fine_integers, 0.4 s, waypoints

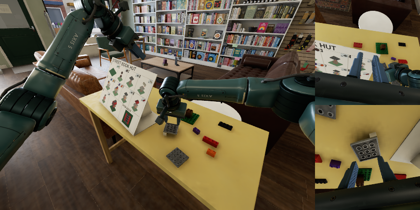R 565 -54 74, 33 -11 -94, 31 95 -1, 45. L 640 84 341, 50 -50 -71, -72 -70 -1, 22. Base. Camera 118 2 452, 84 2 -55, 3 -100 0
56452,-5386,7440,4292,27521,-877,4540,64034,8439,34145,24498,-10400,10227,2228,0,0,0

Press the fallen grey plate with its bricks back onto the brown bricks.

56570,-5233,6520,3400,27454,-735,4540,64037,8463,34134,24500,-10400,10227,2228,3,1,0
